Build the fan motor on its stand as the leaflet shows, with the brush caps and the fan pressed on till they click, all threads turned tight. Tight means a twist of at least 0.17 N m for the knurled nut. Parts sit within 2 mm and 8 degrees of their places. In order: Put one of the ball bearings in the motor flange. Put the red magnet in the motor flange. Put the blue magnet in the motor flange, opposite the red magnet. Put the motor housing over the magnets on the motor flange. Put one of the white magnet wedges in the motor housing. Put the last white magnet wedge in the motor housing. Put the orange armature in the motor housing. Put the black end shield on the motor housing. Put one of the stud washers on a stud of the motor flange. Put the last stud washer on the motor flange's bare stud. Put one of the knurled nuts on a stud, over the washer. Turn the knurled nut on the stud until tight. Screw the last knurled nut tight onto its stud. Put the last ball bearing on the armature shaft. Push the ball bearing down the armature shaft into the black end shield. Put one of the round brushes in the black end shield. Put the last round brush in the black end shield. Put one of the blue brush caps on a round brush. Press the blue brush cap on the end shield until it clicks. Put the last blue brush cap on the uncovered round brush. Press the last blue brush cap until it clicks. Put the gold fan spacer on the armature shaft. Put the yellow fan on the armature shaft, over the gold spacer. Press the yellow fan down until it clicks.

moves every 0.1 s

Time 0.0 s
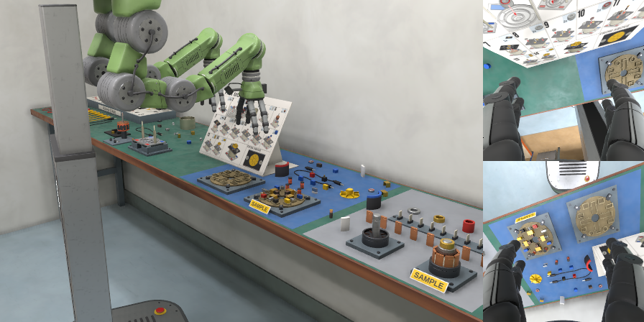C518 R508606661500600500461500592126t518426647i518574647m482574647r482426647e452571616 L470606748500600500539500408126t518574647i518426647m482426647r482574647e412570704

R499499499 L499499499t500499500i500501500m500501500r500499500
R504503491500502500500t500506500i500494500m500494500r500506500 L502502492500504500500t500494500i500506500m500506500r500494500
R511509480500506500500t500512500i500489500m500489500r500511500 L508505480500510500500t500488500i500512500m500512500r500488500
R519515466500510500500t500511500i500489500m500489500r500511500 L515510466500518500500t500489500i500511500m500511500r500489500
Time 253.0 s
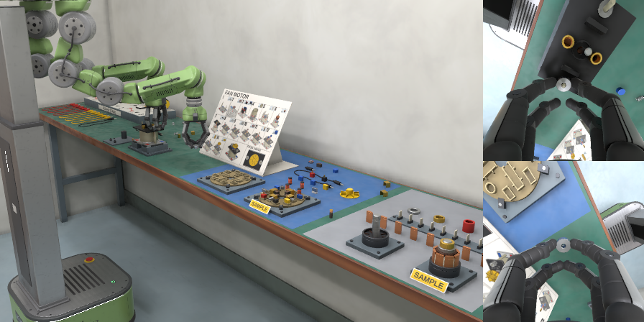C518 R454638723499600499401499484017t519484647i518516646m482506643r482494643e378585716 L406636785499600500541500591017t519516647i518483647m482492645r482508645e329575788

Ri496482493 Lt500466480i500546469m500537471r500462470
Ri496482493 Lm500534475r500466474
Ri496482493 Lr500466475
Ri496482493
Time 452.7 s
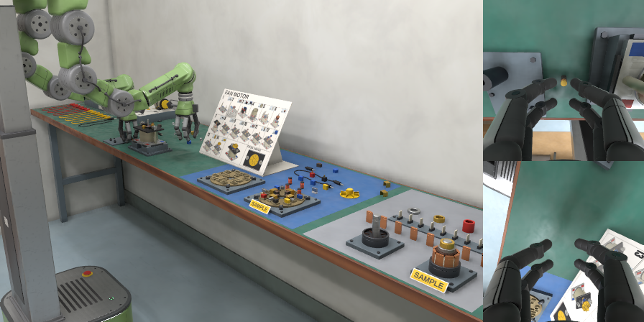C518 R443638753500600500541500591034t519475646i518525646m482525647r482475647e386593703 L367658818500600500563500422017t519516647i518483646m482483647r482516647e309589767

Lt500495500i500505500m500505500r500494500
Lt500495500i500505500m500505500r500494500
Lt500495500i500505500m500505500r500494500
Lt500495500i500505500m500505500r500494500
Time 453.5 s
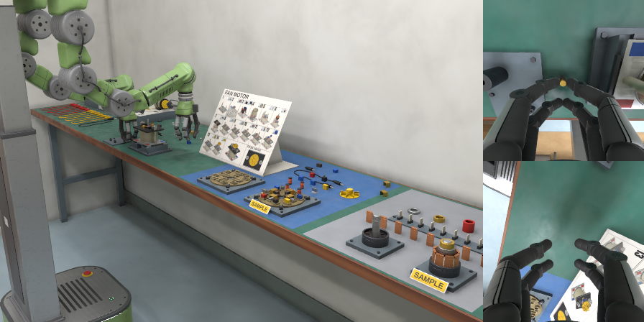C518 R443638753500600500541500591034t519475646i518525646m482525647r482475647e386593703 L367658818500600500563500422008t519511647i518487646m482492647r482506647e309589767

Lt500487494i500518493m500515492r500484491
Lt500485493i500522490m500519490r500481489
hold
Lm500518491
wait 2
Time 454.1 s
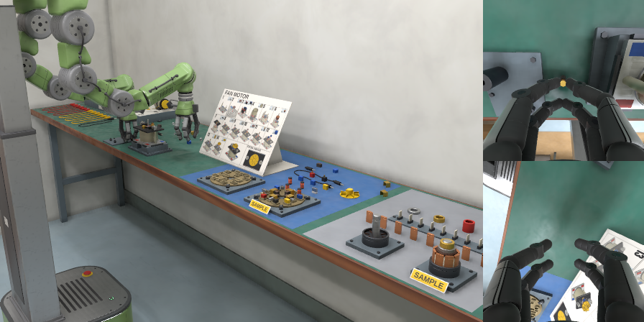C518 R443638753500600500541500591034t519475646i518525646m482525647r482475647e386593703 L367658818500600500563500422004t519509647i518489646m482493646r482504646e309589767

L500488499
L500474499
L500458499
L499448499e501485501
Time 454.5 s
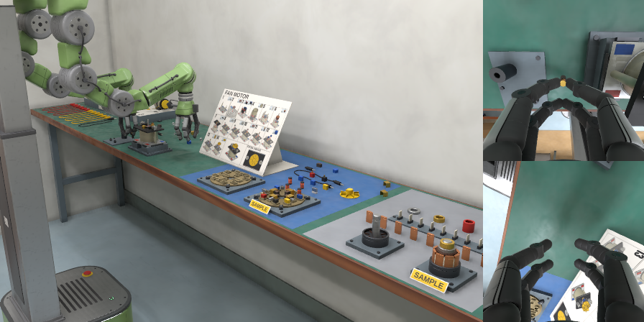C518 R443638753500600500541500591034t519475646i518525646m482525647r482475647e386593703 L367648818500600500563500422004t519509647i518489646m482493646r482504646e309586767

L500443498500504500500
L502444496500508500500
L511454484500512500500e507484502
L520467470499514501500e509491500
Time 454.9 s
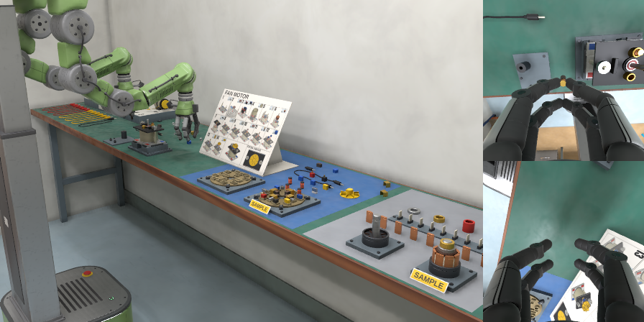C518 R443638753500600500541500591034t519475646i518525646m482525647r482475647e386593703 L369626815501600501554500416004t519509647i518489646m482493646r482504646e309579767

L527477460499516501500e511496498
L531484456499516500500e513496497
L530496456499514500500e512499496
L526507460499510500500e511502496
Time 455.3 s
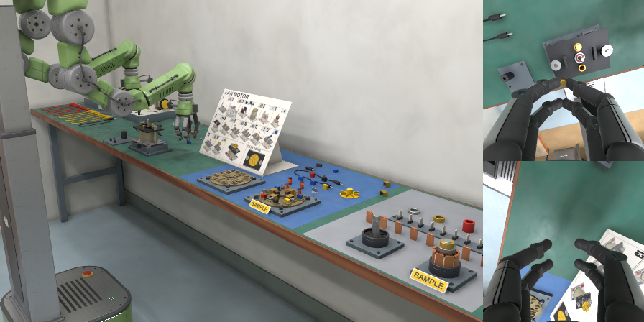C518 R443638753500600500541500591034t519475646i518525646m482525647r482475647e386593703 L381620798500600501535500406004t519509647i518489646m482493646r482504646e314577765

Re501500501 L516516475500506500500e506507497
L506519490
L500514498
hold
